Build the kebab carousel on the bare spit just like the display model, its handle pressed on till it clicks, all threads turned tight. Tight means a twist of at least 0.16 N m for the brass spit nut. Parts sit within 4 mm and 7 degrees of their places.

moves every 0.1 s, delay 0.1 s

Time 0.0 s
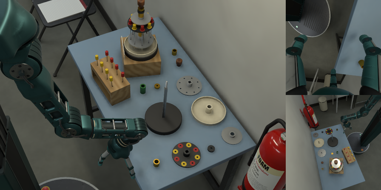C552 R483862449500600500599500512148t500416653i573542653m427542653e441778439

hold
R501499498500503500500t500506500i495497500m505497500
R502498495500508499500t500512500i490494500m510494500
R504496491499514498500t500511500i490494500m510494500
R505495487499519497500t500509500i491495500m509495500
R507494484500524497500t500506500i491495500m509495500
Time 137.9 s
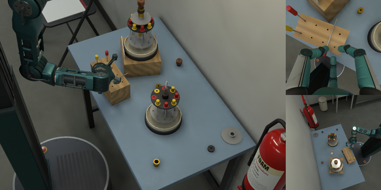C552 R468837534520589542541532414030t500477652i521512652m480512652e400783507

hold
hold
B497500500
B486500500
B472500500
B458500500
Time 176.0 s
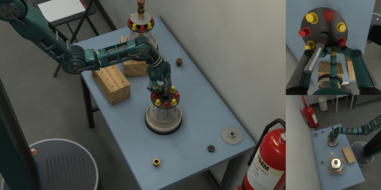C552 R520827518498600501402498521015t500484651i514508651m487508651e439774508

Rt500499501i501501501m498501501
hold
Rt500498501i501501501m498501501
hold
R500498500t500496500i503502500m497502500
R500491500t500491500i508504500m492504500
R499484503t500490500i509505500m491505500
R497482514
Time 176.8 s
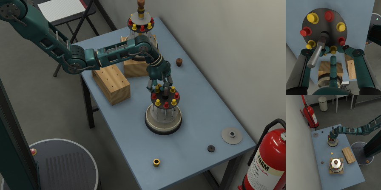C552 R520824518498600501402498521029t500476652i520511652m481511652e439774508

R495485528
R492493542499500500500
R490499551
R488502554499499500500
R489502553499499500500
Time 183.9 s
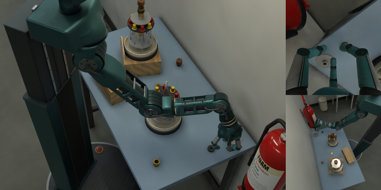C552 R592857469498600500421499561041t500471652i525514652m475514652e512805480

R527491544500480499500
R522494536500483499500
R514503524501488499500
R507510513501494499500
R502509505501498499500
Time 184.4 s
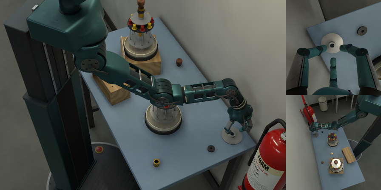C552 R603856487499600500406499535041t500471652i525514652m475514652e521797487

hold
hold
hold
R500510500
R501520500
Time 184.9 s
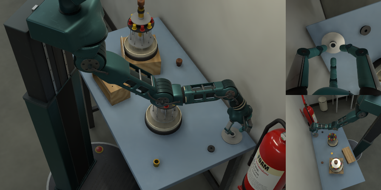C552 R604858488500600500406500534041t500471652i525514652m475514652e522797488

R500524500
R500522500t500502500i498499500m502499500
R500519500t500504500i496498500m504498500
R500513500
R500507500t500504500i496498500m504498500
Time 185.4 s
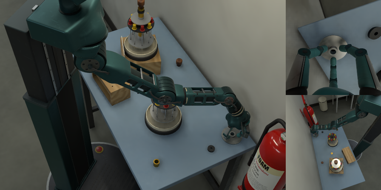C552 R604869488500600500406500534036t500474652i523513652m477513652e524795488

Rt500504500i496497500m504498500
Rt500504500i496498500m504498500
Rt500504500i496498500m504498500
Rt500504500i496498500m504498500
Rt500499500i496498500m500500501
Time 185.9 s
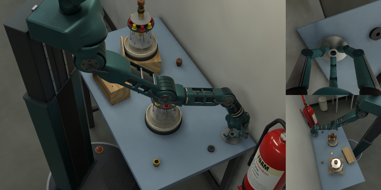C552 R604869488500600500406500534025t500479652i518510652m482510653e524794488

Rt500502499i496498498m504498498
Rt500508497i490494495m510494495
R500501500t500513494i485491491m516491491
R500493500t500513494
R499485500
R497481501t500511495
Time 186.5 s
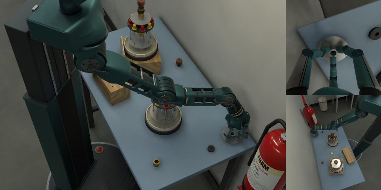C552 R604868488500600500406500534022t500481652i516509652m484510652e524794488

R493483503500501500500
R490492506
R489500507
R492503504
hold
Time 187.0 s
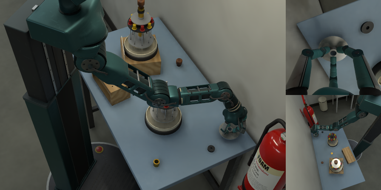C552 R600863490500600500406500535022t500481652i516509652m484510652e518800488

hold
hold
R500496500
R500491500e500491501
R500484500e501482501
R500478500e501477501
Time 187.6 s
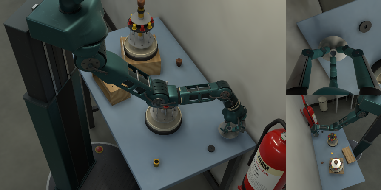C552 R600861490500600500406500535022t500481652i516509652m484510652e518800489

R499473500e500478500
R499472500e500478500
R500474500e500477500
R500477500e501477500
R500478500e501477500
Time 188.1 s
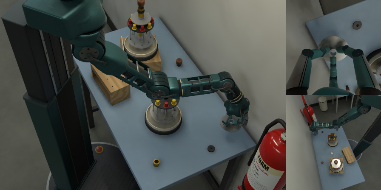C552 R600847490500600500406500535022t500481652i516509652m484510652e517788489

R500477500e500477500
R500477500e501477500
R500477500e500477500
R500477500e500477500
R500477500e500477500
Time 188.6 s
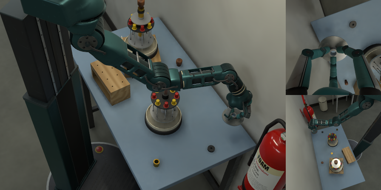C552 R600835490500600500406500535022t500481652i516509652m484510652e518776489

R500477500e500477500
R500478500e500477500
R500482500e501477500
R500489500e501483500
hold
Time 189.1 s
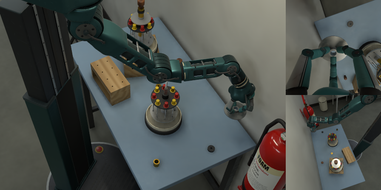C552 R600825491500600500406500535022t500481652i516509652m484510652e518764489

hold
R498498500
R491493503499500501500
R482489506499500502500
R471484510499500502500
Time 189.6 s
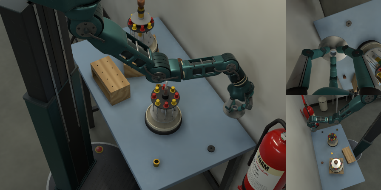C552 R597823491499600500406499535022t500481652i516509652m484510652e516763489

R463479513499500503500
R455474514
R450471515499500502500
R447471514
R446472513
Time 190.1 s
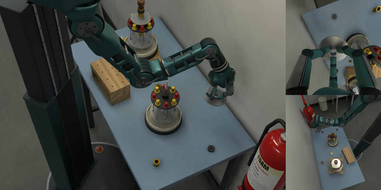C552 R576811498497600498406498535022t500481652i516509652m484510652e502773491

R445474512500500501500
R444475512501500501500
R443478512501500500500
R444483512501500500500
R448489511501500500500
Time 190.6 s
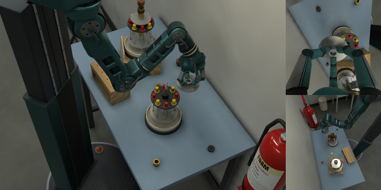C552 R547798505499600499406499535022t500481652i516509652m484510652e485780492

R455495510501500499500
R467503507
R479508504500500500500
R491506502500500500500
R498502501
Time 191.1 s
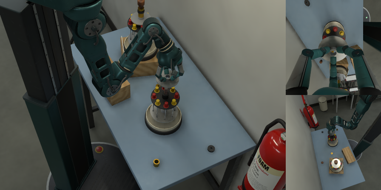C552 R528798509501600500406501535022t500481652i516509652m484510652e471784488

hold
hold
R500504500
R499509501m515490491
R499512500
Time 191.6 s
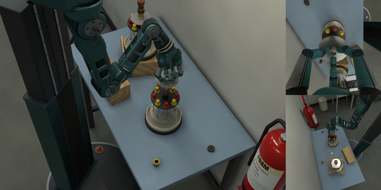C552 R529799509501600500406501535022t500481652i516509652m484510652e470784488

R499514500
R500516500
R500519500
R500519500
R500518500
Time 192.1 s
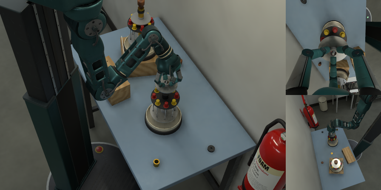C552 R528808509500600500406500535021t500481652i516509652m484509652e465785485

R500517500
R500517500
R500518500
R500518500
R500515500
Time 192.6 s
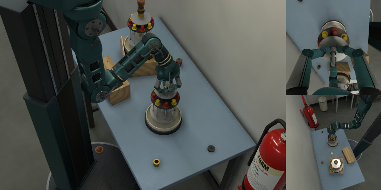C552 R529817509501600500406500535021t500481652i516509652m484509652e461785482

R500512500t500508496i489494494m511493494
Rt500503499i496498498m504497498
Rt500499500i501500500m499500500
Rt500499500i501501500m499501500
Rt500498500i502501500m499501500
Rt500498500i502501500m498501500
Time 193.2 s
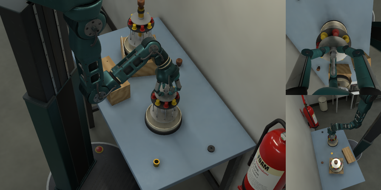C552 R529821509501600500406501535025t500479652i518510652m482510652e459785481

Rt500496500i504502500m496502500
Rt500495500
Ri504502500m496502500
Rt500497500i503502501
Rm497502501
Rm498501501
Ri500500501m500500501
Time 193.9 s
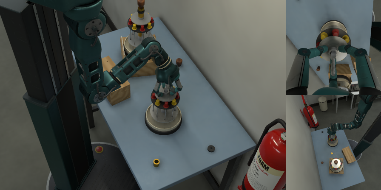C552 R528821509501600500406501535035t500473652i522512651m478513652e459785481

Rt500505499i493496498m507496498
Rt500511496i487493494m513492494
Rt500512496i486492493m514492493
R501497500t500494502i508505502m493504502
R503488499t500492503i510506503m490506503
R509481496501502500500t500491503i511506504m489506504
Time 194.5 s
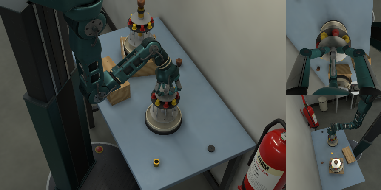C552 R528821509500600500406500535024t500478650i517510650m483510650e459785481

R522482489501505500500t500497501i504503502m495503502
R533490480501508500500i500500501m501500500
R535502467501509501500i498499499
R526513456501509501500t500501499
R508522450500507500500t500501500
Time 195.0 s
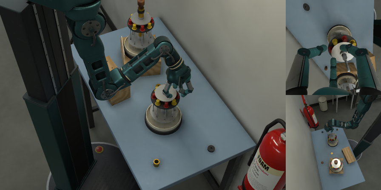C552 R540815501500600502410499544041t500471653i525515653m475514653e468784485

R491528449499506500500
R480531451498505500500
R476532453499505500500
R474534456499504500500
R473535458499503500500
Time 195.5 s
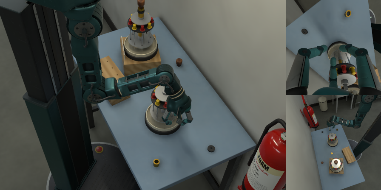C552 R537829475499600502416498554039t500472653i524514652m476514653e458785481

R472535460499502499500
R471535463498501499500
R474534470
R480531478
R488525486
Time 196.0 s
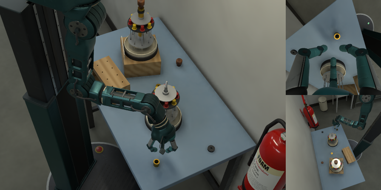C552 R523847456499600501418499557039t500472653i524514652m476514653e446784486

R494519493
R497510497
R499503499
hold
hold
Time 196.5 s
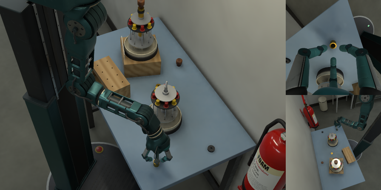C552 R519856451499600501417499556039t500472653i524514652m476514653e446783488

R500510500
R500520500
R500524500
R501521500499500499500t500503500i498499500m503499500
R500518500t500506500i496498500m504497500
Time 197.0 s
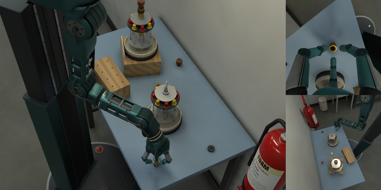C552 R519862452499600501417499556039t500472653i524514652m476514653e448784487

R499513501
R500507500t500506500i496498500m505497500
Rt500506500i496498500m505497500
Rt500506500i496498500
Rt500506500i496498500m505497500
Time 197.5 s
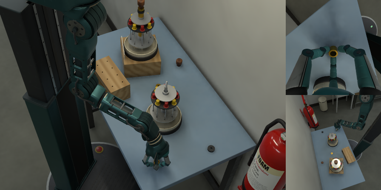C552 R519868452500600500417500556026t500480653i520511652m482511653e449784486

Rt500502499i499500500m501499499
Rt500506497i494496497m508496496
Rt500511494i487493493m514492492
Rt500514493i483490491m517490490
R500499500
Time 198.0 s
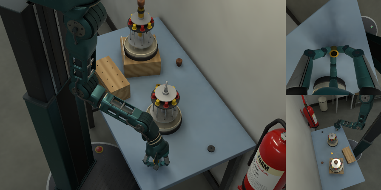C552 R519868452500600500417500556021t500483653i517510652m484510652e449784486

R500491500
R500482501t500511495i487493493m514492493
R502473504500499500500t500509496i490494495m511494495
R503467509
R506459515501497500500
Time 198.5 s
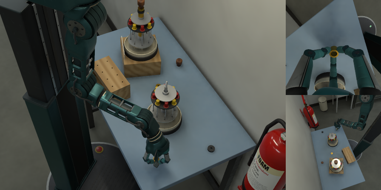C552 R519861452500600500417500556020t500483652i517510652m484509652e447784487

R508453521501496501500t500510495i488493494m513492493
R509451527501496501500t500511495i486492493m515491492
R508451530501495501500t500513494i485491492m517491491
R507452533500494501500
R507452535500494501500
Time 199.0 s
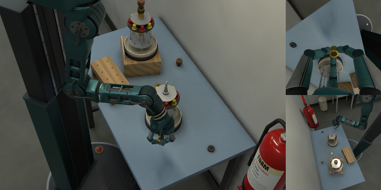C552 R523838464500600500414500551020t500484652i517510652m484509652e443783485

R506454537500494501500
R504455538499493501500
R504456539499493501500
R504457541499493501500
R505460544500492501500
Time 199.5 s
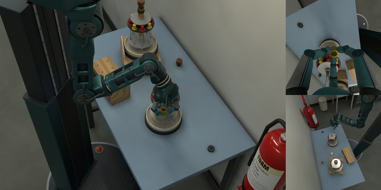C552 R526813483499600498408500540020t500484652i517510652m484509652e451784480

R506464545500491500500
R506472542500491500500
R505480538501492500500
R503491529501494501500
R502499519501496500500t500511495i486492493m515492493
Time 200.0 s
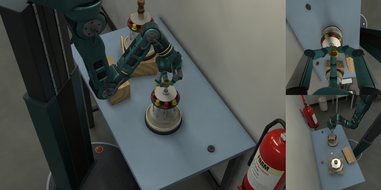C552 R528797504500600497403501526020t500484652i517510652m484509652e469784487

R502501509t500509496i489494495m511494495
R501500503501499500500
Rm512494494
hold
R500501500
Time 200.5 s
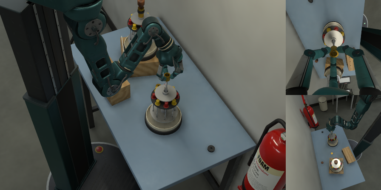C552 R529797510500600498403501522020t500483652i517510652m484509652e471784489

R500503499501500500500
R500505499
R500506499501500500500
R500507500
R500510500
